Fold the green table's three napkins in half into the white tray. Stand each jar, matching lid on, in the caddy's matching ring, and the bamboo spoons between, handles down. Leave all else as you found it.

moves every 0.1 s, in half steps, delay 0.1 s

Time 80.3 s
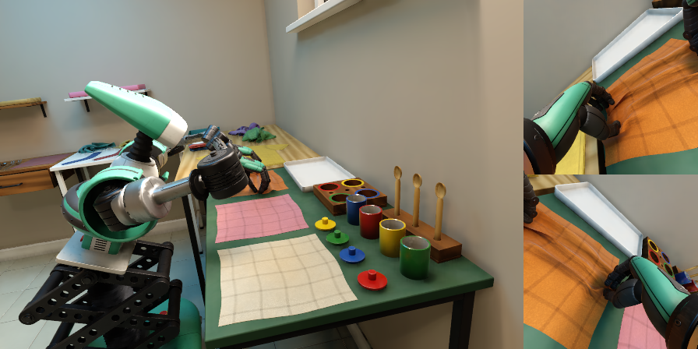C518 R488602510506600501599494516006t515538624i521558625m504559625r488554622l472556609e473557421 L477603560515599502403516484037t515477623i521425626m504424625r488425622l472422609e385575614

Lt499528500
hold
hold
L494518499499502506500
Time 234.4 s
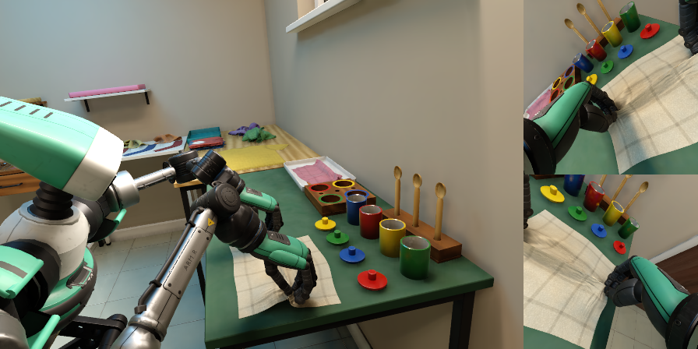C518 R504598369501600500599499516000t516543622i520557625m504557625r487553621l472555610e446576290 L493599418501600500401501485000t516457622i521444625m504446623r487448622l472446609e433569491

R497442501 L499442502r500501500l500501500
R497442501m500495498l500499500 L499442502i499511496m500503499e501470492
R497442503 L500442504e499468493
R494444504 L499446506l500501500
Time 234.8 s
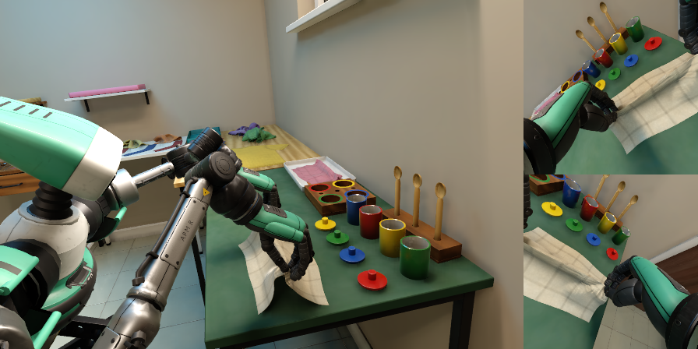C518 R504586369500600500599500516000t516543622i521557625m504556625r487552621l472554610e448572293 L493586419500600500401500485000t516457623i521445625m504446624r487449622l472447609e433564490

R492448509t501512495 L497448512
R488452517 L496450520
R486456522 L498456525
R486462522e509474524 L497462527
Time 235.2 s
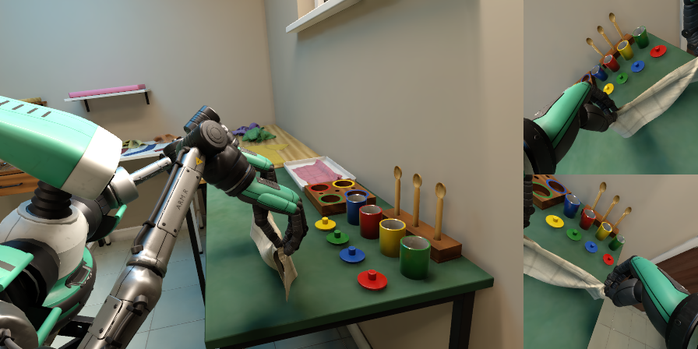C518 R502575372500600500599500516000t516543622i521557625m504556625r487552621l472554610e451567297 L492575422500600500401500485000t516457623i521445625m504447624r487449622l472448609e432559489

R490474518 L497476523
R493484510 L498484514
R496494505
R499498502
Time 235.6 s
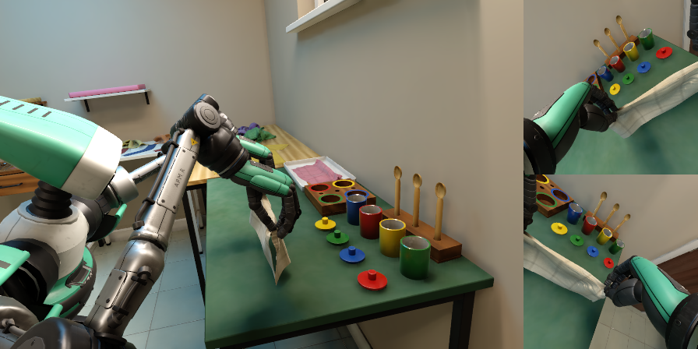C518 R500570376500600500599500516000t516543622i521557625m504556625r487552621l472554610e453563301 L492571426500600500401500485000t516457623i522445625m504447624r487449622l472448609e430558491

hold
hold
hold
hold
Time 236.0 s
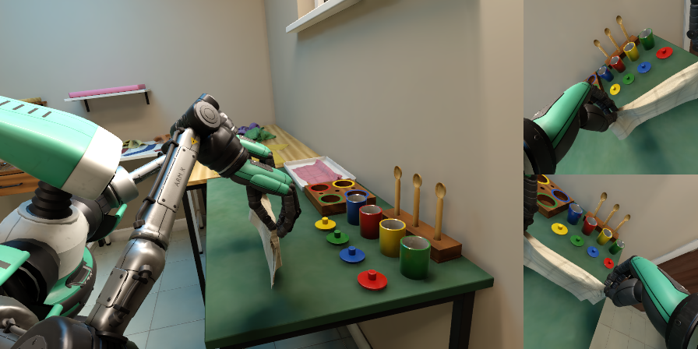C518 R500569376500600500599500516000t516543622i521557625m504556625r487552621l472554610e453563301 L492571426500600500401500485000t516457623i521445625m504447624r487449622l472448609e430558491

hold
hold
hold
hold
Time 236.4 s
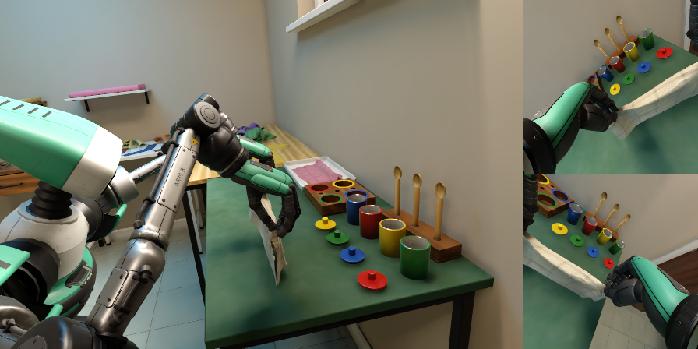C518 R500570376500600500599500516000t516543622i521557625m504556625r487552621l472554610e453563301 L492571426500600500401500485000t516457623i521445625m504447624r487449622l472448609e430558491

hold
hold
hold
hold
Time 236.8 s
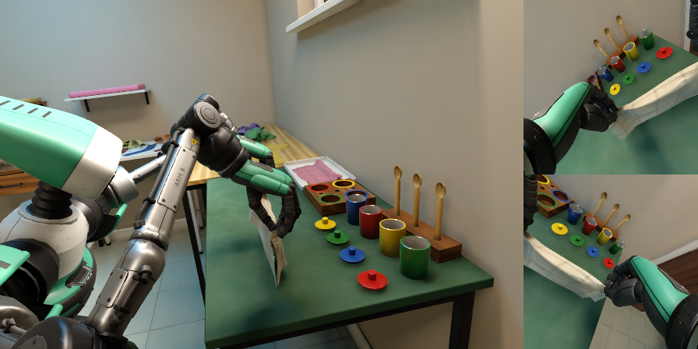C518 R500570376500600500599500516000t516543622i521557625m504556625r487552621l472554610e453563301 L492571426500600500401500485000t516457623i522445625m504447624r487449622l472448609e430558491

hold
hold
hold
hold
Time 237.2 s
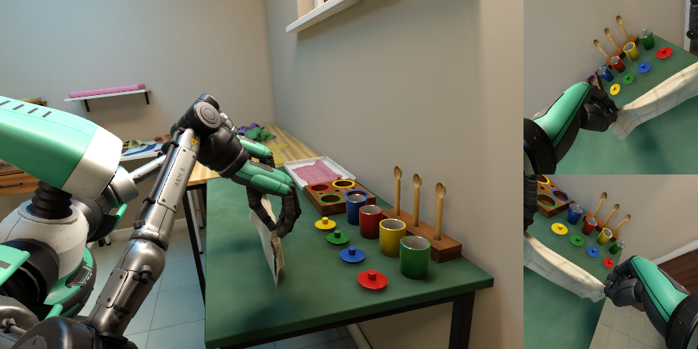C518 R500570376500600500599500516000t516543622i521557625m504556625r487552621l472554610e453563301 L492571426500600500401500485000t516457623i522445625m504447624r487449622l472448609e430558491

hold
hold
hold
hold
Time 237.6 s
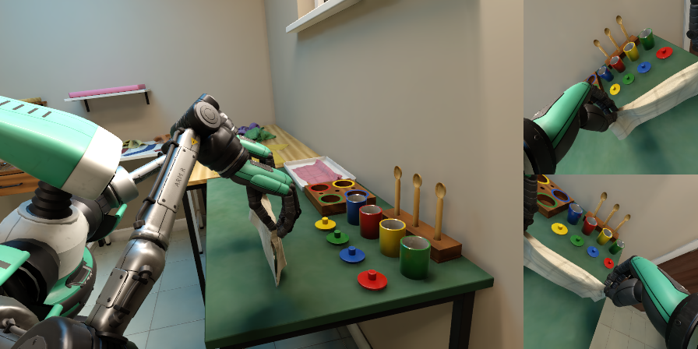C518 R500570376500600500599500516000t516543622i521557625m504556625r487552621l472554610e453563301 L492571426500600500401500485000t516457623i522445625m504447624r487449622l472448609e430558491

hold
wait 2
R494498499 L494498499
R488498497 L487498499
R478496495 L478496495
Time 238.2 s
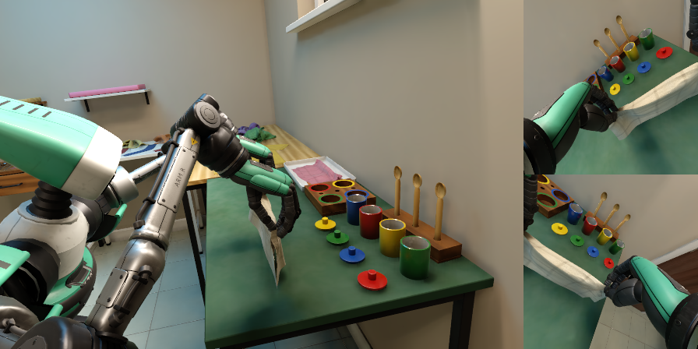C518 R500570376500600500599500516000t516543622i521557625m504556625r487552621l472554610e453563301 L492571426500600500401500485000t516457623i522445625m504447624r487449622l472448609e430558491

R468496493 L468496493
R461496490 L460494492e490492509
R457496488 L456494490e483478510
R455498489 L455496489e481474509
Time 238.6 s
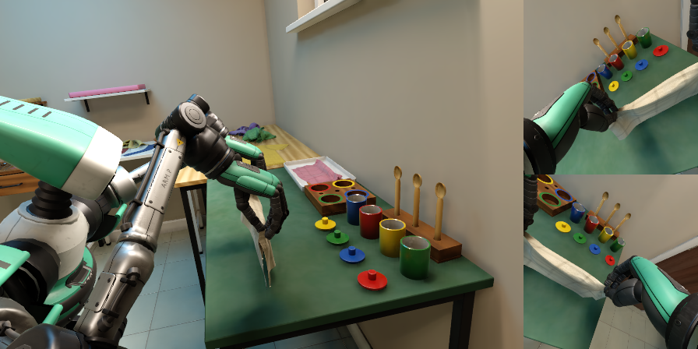C518 R494569375501600500599499516000t516543622i521557625m504556625r487552621l472554610e451563299 L486570425501600500401500485000t516457623i522445625m504447624r487449622l472448609e429557492

R453498488e485486480 L452498490e482476512
R448498489499500502500e478476475 L448500489e473474512
R446500488e481482479 L446500488e478478510
R456500490 L456500490e488486503
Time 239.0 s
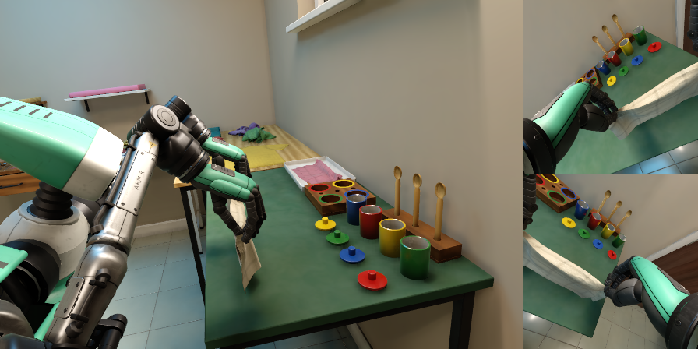C518 R484569373501600500599499516000t517543622i521557625m504556625r487552621l472554610e448560295 L476570423501600500401500485000t516457623i522445625m504447624r487449622l472448609e424552495

R475504493 L476504496e494498504
R503508499 L504508502
R525514507 L525514507
R544518510 L542518509
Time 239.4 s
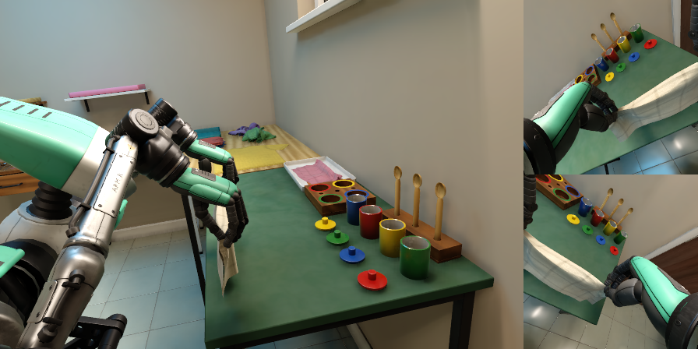C518 R478570372500600500599500516000t517543622i521557625m504556625r487552621l472554610e446560293 L470571422501600500401500485000t516457623i522445625m504447624r487449622l472448609e422550496

R549520512 L550522510
R547522512 L548522510
R544522510 L544522510
R540524508 L539522510
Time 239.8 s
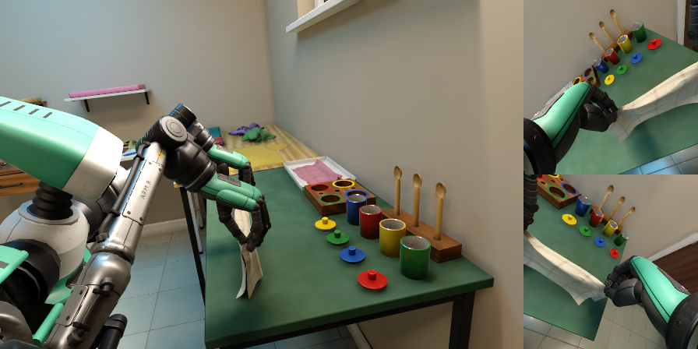C518 R488574374500600500599500516000t517543622i521557625m504556625r487552621l472554610e448563295 L480575424500600500401500485000t516457623i522445625m504447624r487449622l472448609e425554496

R537524509 L537524509e505508498
R535524509 L538524508
R535526509 L535524509
R535528509e504504506 L535524509
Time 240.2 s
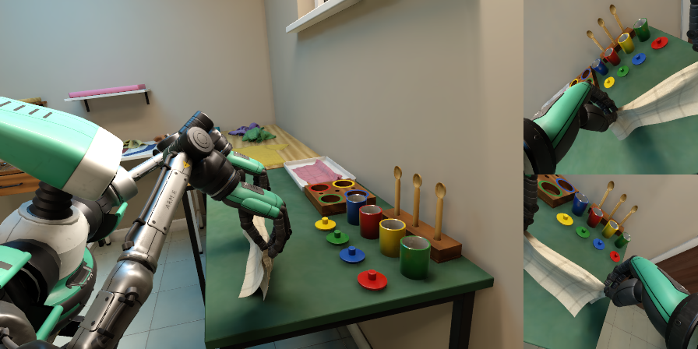C518 R496579375500600500599500516000t517543622i521557625m504556625r487552621l472554610e450565296 L489580425500600500401500485000t516457623i522445625m504447624r487449622l472448609e426556495

R535526509e504506506 L535524509
R534526508e506510507 L534524508e512518492
R534528508 L532526507e514522493
R536530507 L534528508
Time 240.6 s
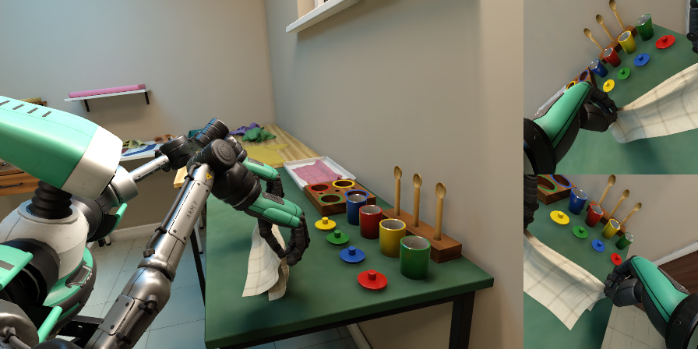C518 R504585376500600500599500516000t517543622i521557625m504556625r487552621l472554610e451567298 L496585426500600500401500485000t516457623i522445625m504447624r487449622l472448609e428559494

R535528509 L534524508
R532528507 L532524507
R532528507 L530524506
R532530507 L530526506
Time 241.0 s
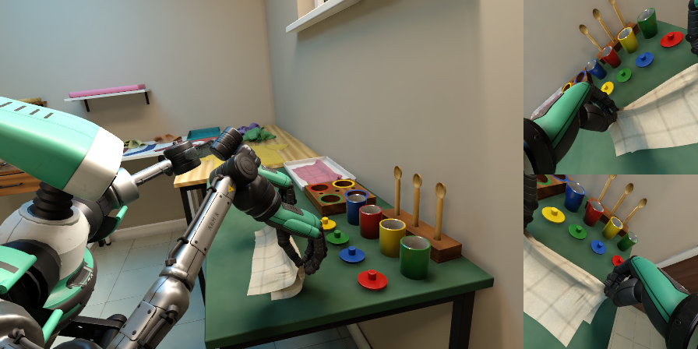C518 R512592378500600500599500516000t517543622i521557625m504556625r487552621l472554610e453570300 L503591428500600500401500485000t516457623i522445625m504447624r487449622l472448609e430563492

R532532507 L530528506
R527528507 L525526507
R524524506 L520520504
R515516504 L514512504
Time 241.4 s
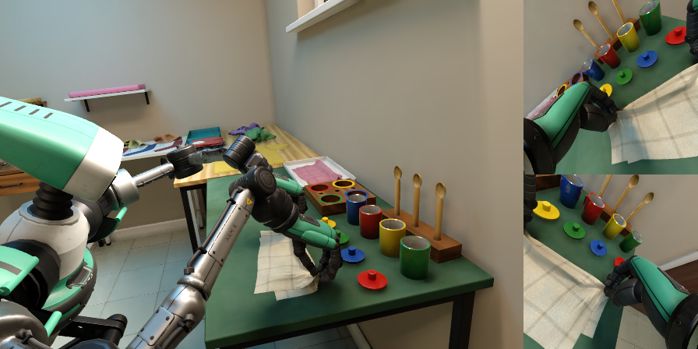C518 R518598379500600500599500516000t517543622i521557625m504556625r487552621l472554610e455573302 L510597428500600500401500485000t516457623i522445625m504447624r487449622l472448609e432565491

R510510502 L508508501
L504504502
R500502500
hold
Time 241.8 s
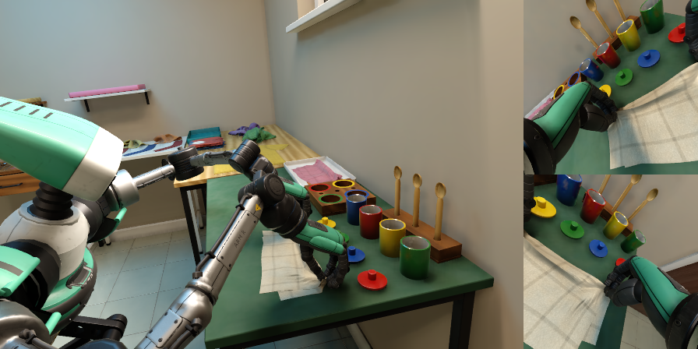C518 R521601379500600500599500516000t517543622i521557625m504556625r487552621l472554610e455574303 L512599429500600500401500485000t516457623i522445625m504447624r487449622l472448609e433567490

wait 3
Rt500510496i499492497m500497498
R498502499t499503499i499496499m500500499r500504500l500504500
Rt499492501i500503500m500505500r500509500l500509500
R496500500t499491502i500503501m500504501l499507500
R494494499t499484502i500510500m500510501r500509500l500507500
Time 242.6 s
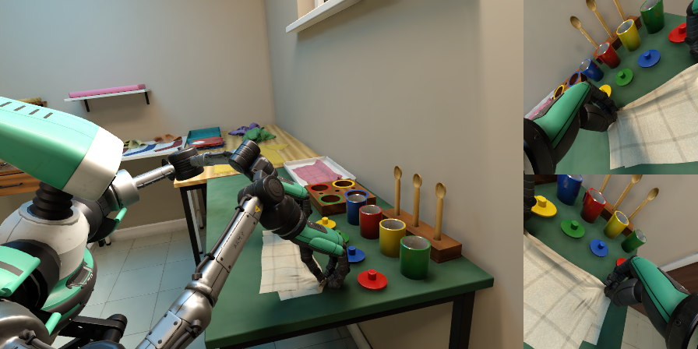C518 R521602379500600500599500516000t516542622i521557625m504557624r487555621l472558610e455574303 L512599429500600500401500485000t516457623i522445625m504447624r487449622l472448609e433567490

R494490499t499493502i500504501m500503501r500504500l501504500
R494486498t500491500i500507500m500507500r500507500l501508500
R494482498t500498500i500502500m500501500r500503500l501504500
R494482499t500493500i500507500m500507500r500507500l500508500
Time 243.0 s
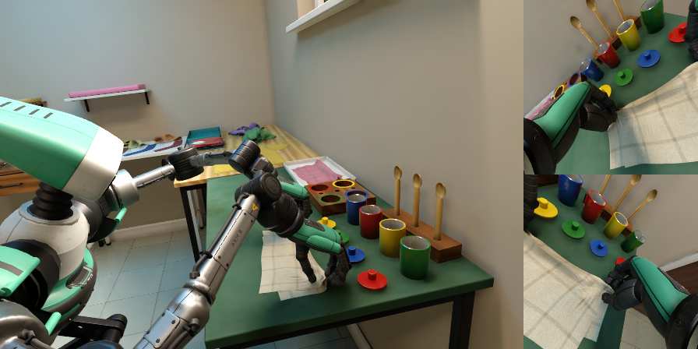C518 R520600379500600500599500516019t515529625i521564626m504564625r487564621l472565610e455574303 L512599429500600500401500485000t516457623i522445625m504447624r487449622l472448609e433567490

R490482502t500494500i500506500m500506500r500506500l500507500
R490486502
R493490501r500503500
R497494501i500501500
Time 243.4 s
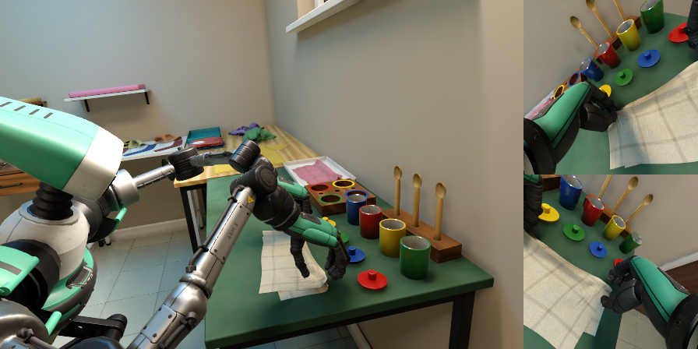C518 R518597379500600500599500516033t515523624i521571625m504571625r487571621l472574610e455573303 L512599429500600500401500485000t516457623i522445625m504447624r487449622l472448609e433567490

hold
hold
hold
R499506506502500496500t500503500i500498500m500499500r500498500l500498500
R500512511503500493500t501508499i500496500m500498500r500497500l500497500
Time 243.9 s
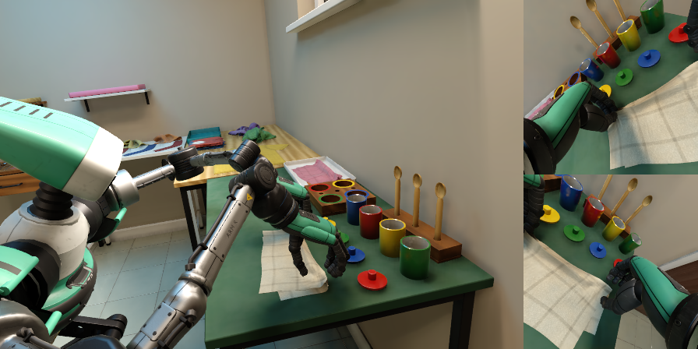C518 R518596379500600500599500516035t515522624i521572625m504572625r487573621l472575610e455572303 L512599429500600500401500485000t516457623i522445625m504447624r487449622l472448609e433567490

R500516511t500502500i500499500m500499500
R501514507502500496500t501507498i500496499m500497499
R500514504t500498501i500499500m500499500
R501516503i500499500m500499500
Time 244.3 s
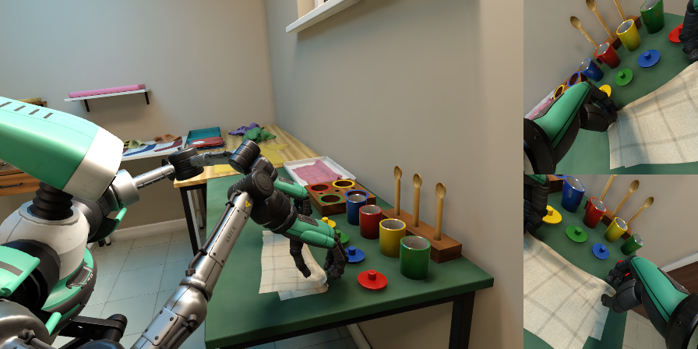C518 R519599381504600501599496516028t515527624i521569625m504570625r487570621l472572610e455574303 L512599429500600500401500485000t516457623i522445625m504447624r487449622l472448609e433567490

R501514503i500501500
R499510502i500501500
hold
hold
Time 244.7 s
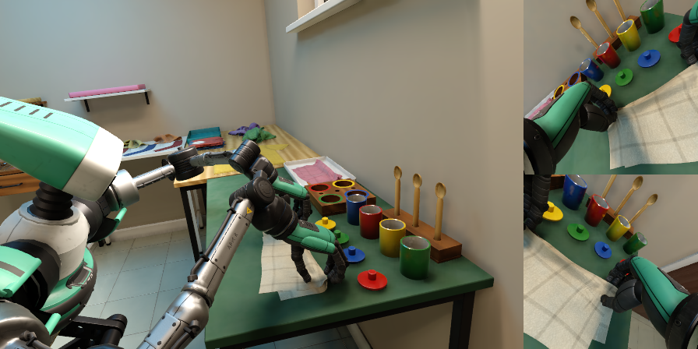C518 R519602382504600501599496516029t515525625i521568625m504569625r487570621l472572610e455575303 L512599429500600500401500485000t516457623i522445625m504447624r487449622l472448609e433567490

hold
hold
R500500500
R500502500
R500504500
hold
R500504500t500500499
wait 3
Rt500502500i500499500m500498500r500498500l500498500
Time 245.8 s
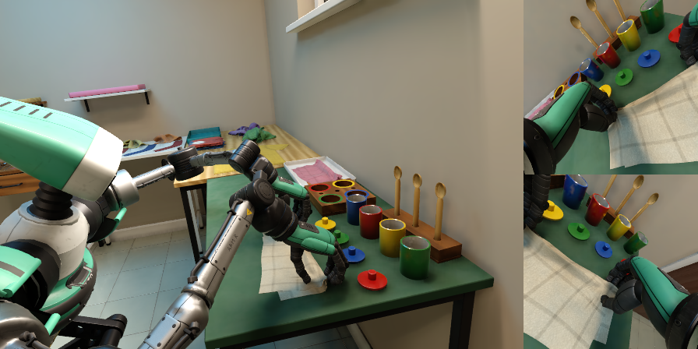C518 R519603382504600501599496516029t515524624i521569625m504569625r487570621l472572610e455576303 L512599429500600500401500485000t516457623i522445625m504447624r487449622l472448609e433567490

Rt500503500m500499500r500494500l500494500
R503504499t501510498i500495499m500498499
R504504500499500497500t501517496i500492498m500496499
R504502500t501517496i500491498m500495499r500498500l500498500
R504502502t501512497r500498500l500498500
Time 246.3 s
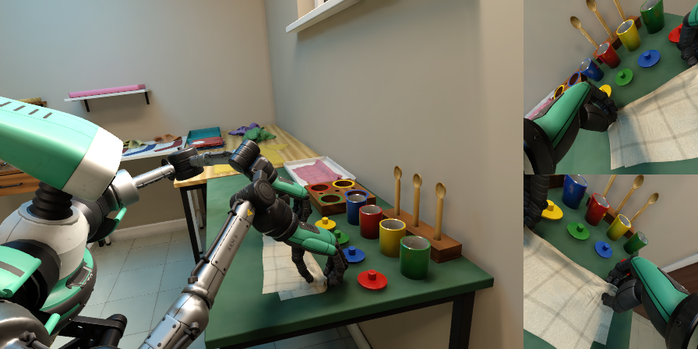C518 R519603382505600501599495516018t516532623i521565624m504567624r487564621l472566610e455576303 L512599429500600500401500485000t516457623i522445625m504447624r487449622l472448609e433567490

R504500502t501507498i499494499m500496499r500497500l500497500
Rm500497499r500496500l500496500
Rt500502500m500497500
Rt499499501i500498500r500497500l501497500
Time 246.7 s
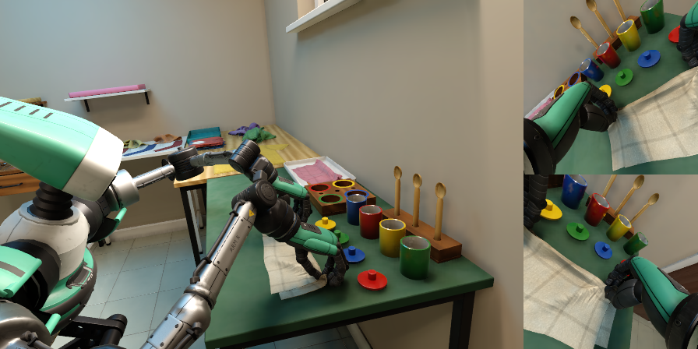C518 R520603382505600500599495516002t517543620i520558623m504562623r487561621l472563610e456576304 L512599429500600500401500485000t516457623i522445625m504447624r487449622l472448609e433567490

Rt499496502i500500501m500499501
Rt499495502r500498500l500498500
Rt499494502r500498500l500498500
Rt499495502i501501501r500498500l500498500
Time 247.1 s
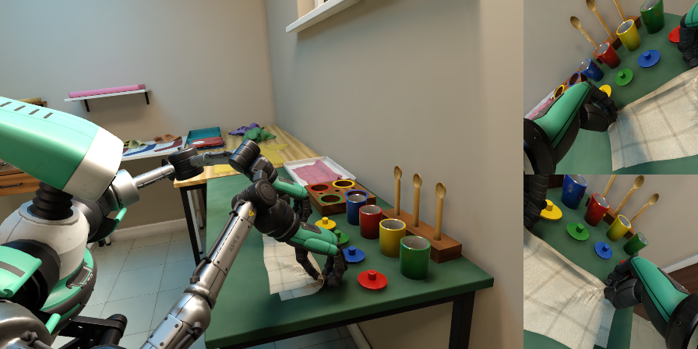C518 R520603382505600500599495516004t516540622i520558624m504561625r487558621l472560610e456576304 L512599429500600500401500485000t516457623i522445625m504447624r487449622l472448609e433567490

Rt499495502
hold
Rr500499500l500499500
hold
R500502500t500502500i499497499m500498500r500499500l500499500
R502504501t501510497i499493497m500496499
Rt502517493i499489496m500494498r500499500l500499500
R503504499t502517493m501494498
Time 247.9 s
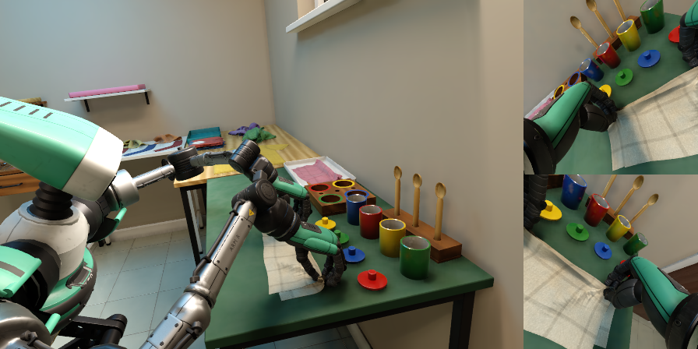C518 R520603382505600501599495516003t516539623i521557624m504559624r487555621l472557610e456576304 L512599429500600500401500485000t516457623i522445625m504447624r487449622l472448609e433567490

R503502499t501514494
R503502499i500492497r500499500l500499500
R502504501t501514494m500494498
Rt501515494r500499500l500499500
hold
Ri499491497m500494498r500499500l500499500
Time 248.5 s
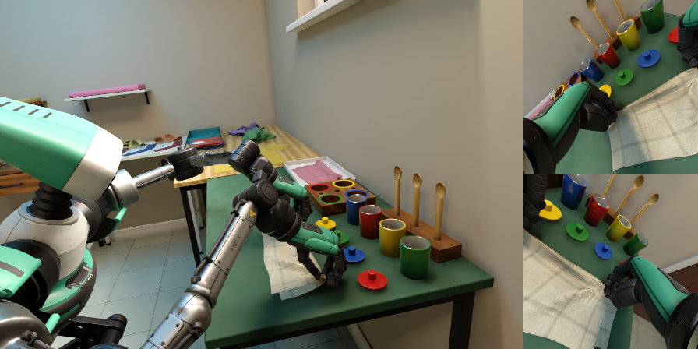C518 R521603382505600501599495516000t516542622i521555624m504558625r487553622l472555610e456576304 L512599429500600500401500485000t516457623i522445625m504447624r487449622l472448609e433567490

hold
Rm500493498
R501506498r500499500l500499500
Rt501516493i500490496
R501506498m501493497
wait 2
R500502500t501515494i499491497 L500498500
R498498499501500503500m500494497 L500496500
R496486498500500504500t501514495i499492497 L498490499
R495470496497500507500i500491497r500499500l500499500 L494482499
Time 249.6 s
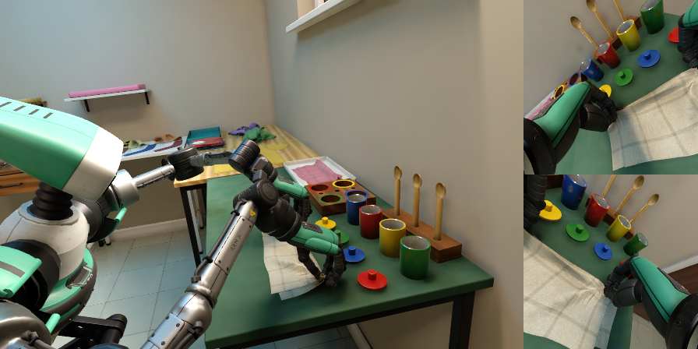C518 R521603382505600501599495516000t517542622i521555625m504557625r487552621l472554610e456576304 L512599429500600500401500485000t516457623i522445625m504447624r487449622l472448609e433567490

R490456498498500506500m501494498 L489474500
R486450496498500504500 L487468499e496480500
R482450497r500499500 L486464498
R478448495l500499500 L482460497
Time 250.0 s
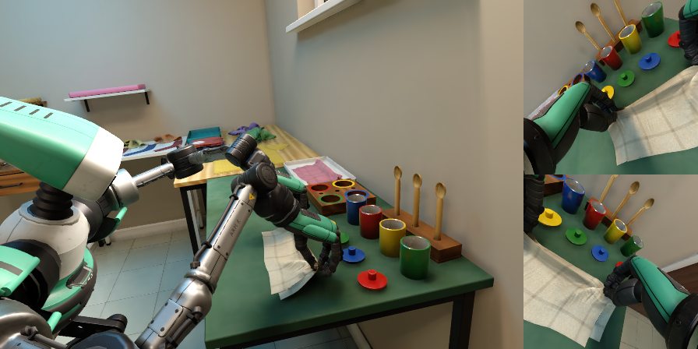C518 R519595382501600500599500516000t517542623i522555625m504556625r487551621l472553610e456573305 L510594429500600499401500485000t516457623i522445625m504447624r487449622l472448609e432564490

R476452496 L477458497
R476452494 L474456495
R474452495e496474498 L473456497
R471454496 L472456499
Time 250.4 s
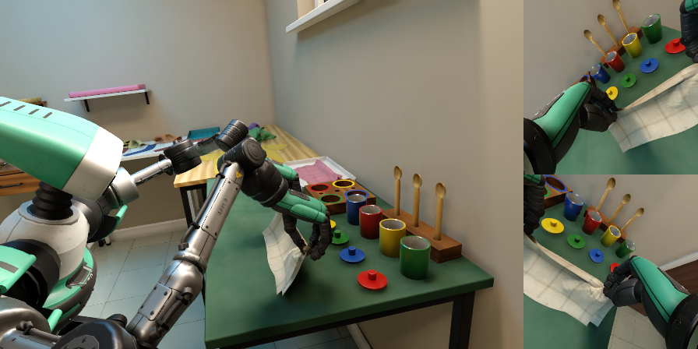C518 R514585381500600500599500516000t518542623i522555625m504556625r487551622l472552610e456569305 L506586428501600500401500485000t516457623i522445625m504447624r487449622l472448609e431561491

R468454499 L471456503
R465454507 L466456507
R464456513 L464458513
R464462517 L466464518e478480515
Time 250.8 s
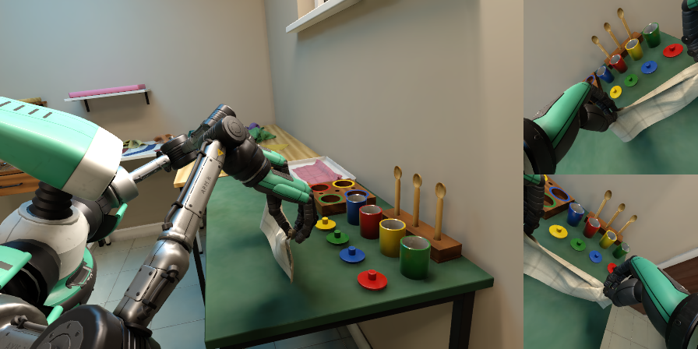C518 R507575382500600500599500516000t518542623i522555625m504556625r487551622l472552610e456564306 L500576429501600500401500485000t516457623i522445625m504447624r487449622l472448609e429557492

R471474522 L472474525
R477484527 L479484528
R483494534 L483492534
R485496539 L485496541
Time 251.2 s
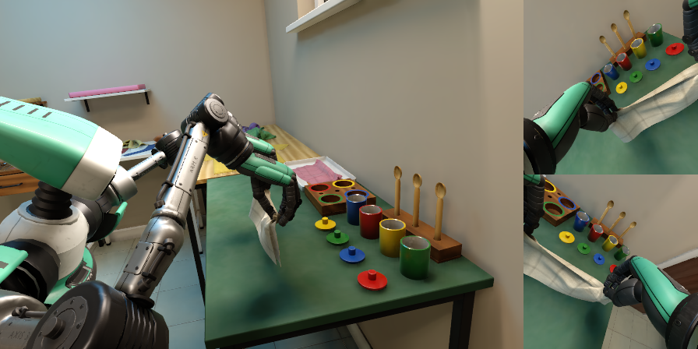C518 R501569387500600500599500516000t518542623i522555625m504556625r487550622l472552610e457560310 L494571434501600500401501485000t516457623i522445625m504447624r487449622l472448609e425555496

R483496545 L482496547
R482494551e506480542 L482496551
R483496554 L483496554
R487498551 L486498553
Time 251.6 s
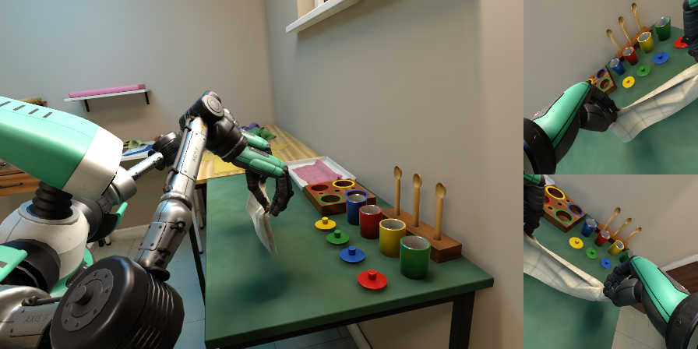C518 R499568397500600500599500516000t518542623i522555625m504556625r487550622l472552610e459558318 L491570444500600499401500485000t516457623i522445625m504447624r487449622l472448609e419557502

R490500539 L491500542
R493500525 L493500527502500501500
R496500514 L496498514
hold
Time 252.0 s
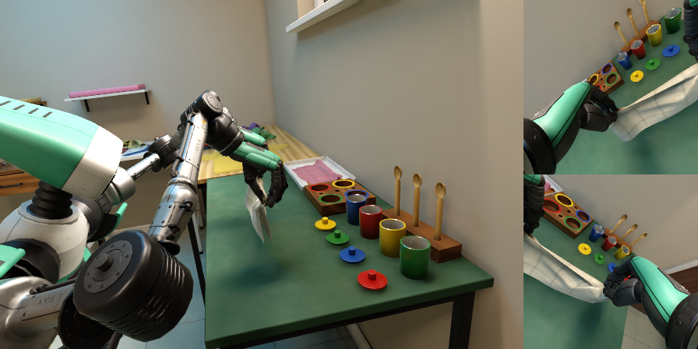C518 R497568405500600500599500516000t518542623i522555625m504556625r487551622l472552610e460556325 L490570453500600500401500485000t516457623i522445625m504447624r487449622l472448609e414559507

hold
hold
hold
hold
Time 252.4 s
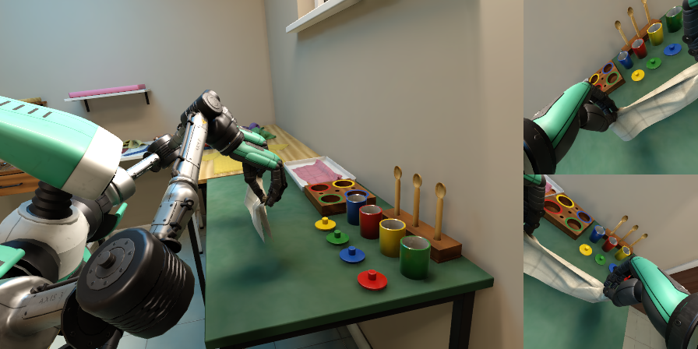C518 R497568406500600500599500516000t518542623i522555625m504556625r487550622l472552610e460556326 L490570454500600500401500485000t516457623i522445625m504447624r487449622l472448609e414559507

hold
hold
hold
hold
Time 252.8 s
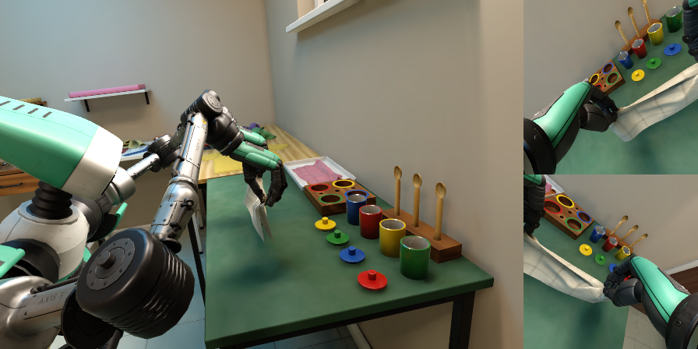C518 R497568406500600500599500516000t518542623i522555625m504556625r487550622l472552610e460556326 L490570454500600500401500485000t516457623i522445625m504447624r487449622l472448609e414559507

hold
B501504500
B503512501
L498500504 B507522502
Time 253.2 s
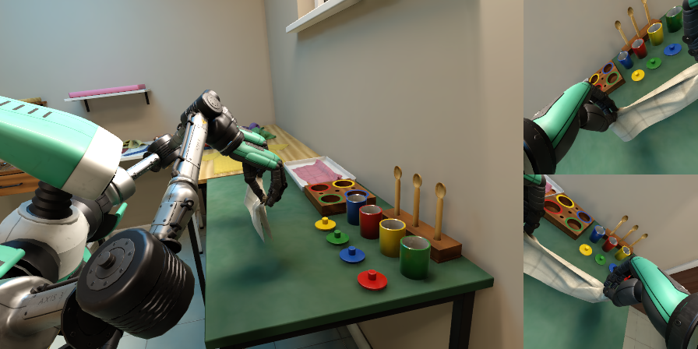C518 R497568406500600500599500516000t518542623i522555625m504556625r487550622l472552610e460556326 L490569454500600500401500485000t516457623i522445625m504447624r487449622l472448609e414559507

B510532503
B512541504
B514549504
B516556504
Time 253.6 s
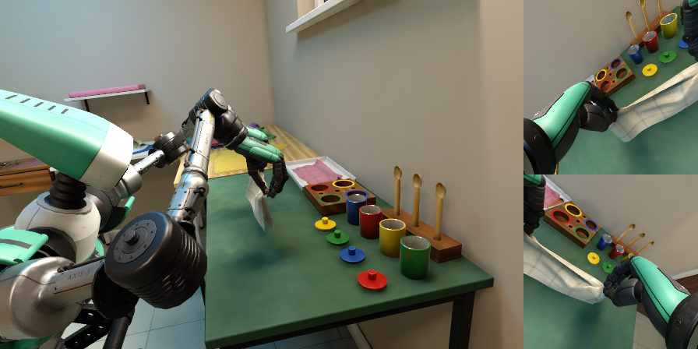C518 R499568420500600501599500517000t518542623i522555625m504556625r487550622l472552610e463556340 L491570468500600500401500484000t516457623i522445625m504447624r487449622l472448609e414559521

B517561505
B518564506
B519566506
B520567506
